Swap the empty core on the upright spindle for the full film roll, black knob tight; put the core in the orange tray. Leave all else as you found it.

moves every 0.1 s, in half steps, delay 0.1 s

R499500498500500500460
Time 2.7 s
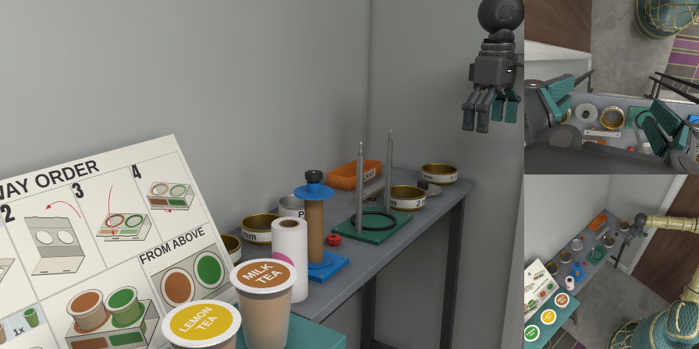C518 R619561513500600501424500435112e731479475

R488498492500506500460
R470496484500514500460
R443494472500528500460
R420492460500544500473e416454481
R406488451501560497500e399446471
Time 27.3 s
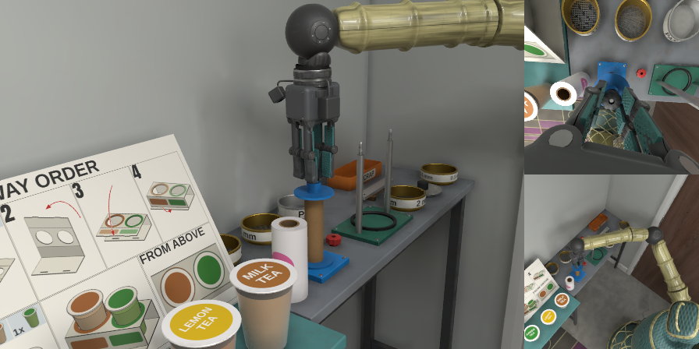C518 R521565463500600500573500569027e639511488

R498498496498396501500
R498498496498396501500e494532511
R498498496498418501500
R498498496498460501500
hold
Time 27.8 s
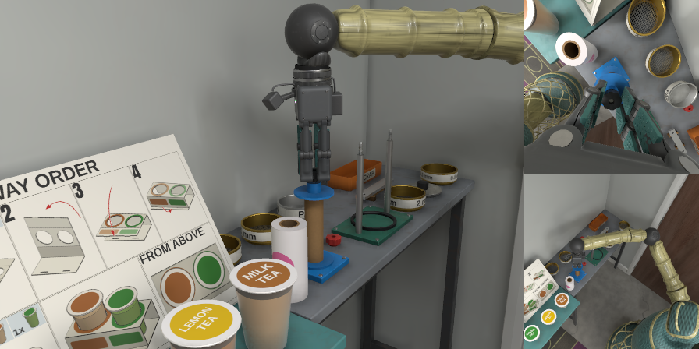C518 R521565463501600500496500600027e637518491

hold
R499500498500500500500
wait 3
R499498498500504500511
R499498498500512500500
R499498498498534501500
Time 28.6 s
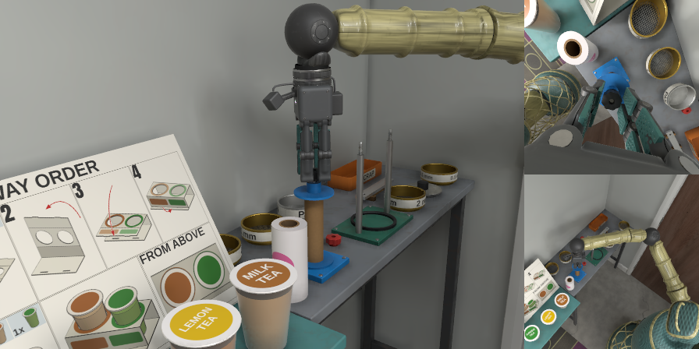C518 R521565463501600500497500600039e637518491

R499500498498560501500e500488496
R500498500500584500500
R500498500502598499500e504474490
R501498497500602500500
R500500500500604500500e505470487
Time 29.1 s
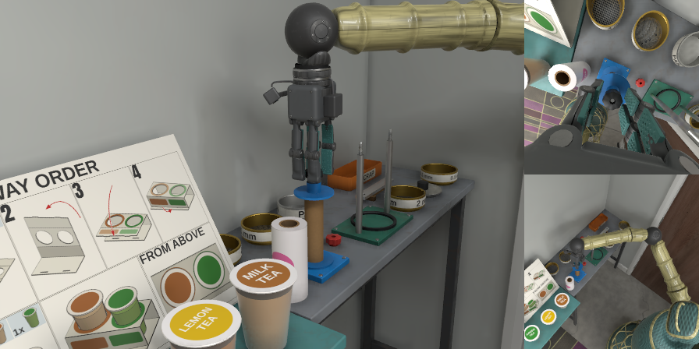C518 R520565463500600499562500578038e638513489

R500500500500604500500
R500500500500604500500e505468485
R499498498500604500500
R500498500500604500500e503466481
R500498500502604499500
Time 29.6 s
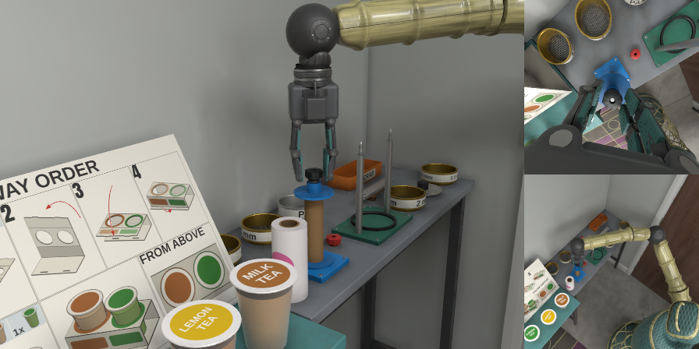C518 R520565463499600499600501491038e639504485

R499500498500604500500e502464478
R499498498500606500500
R500500500500608500500e500462474
R500498500500610500500
R500500500500610500500e497460467
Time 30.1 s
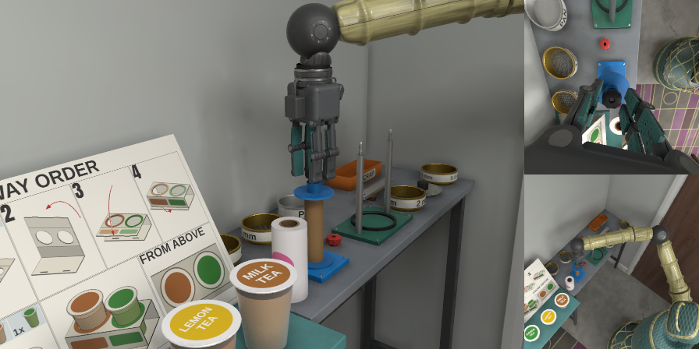C518 R520565463499600500545500411038e640494478

R499498498502608499500
R499498498500610500500e494460459
R499498498500610500500
R501500502500608500500e491460454
R500498500501608497500
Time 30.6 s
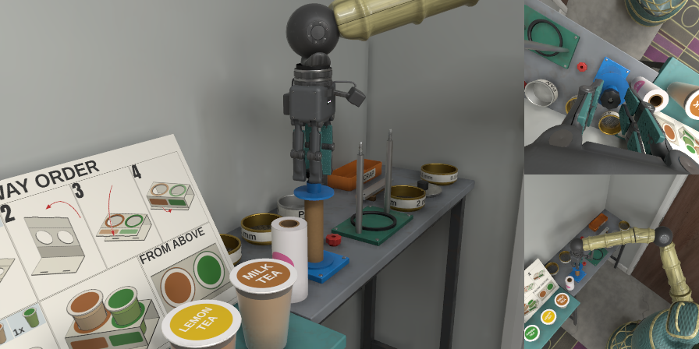C518 R520565463499600501445500416038e639482467

R501498497499610498500e487462447
R499500498500610500500
R502500499502610499500e485464443
R500498500502610499500
R499500498502608499500
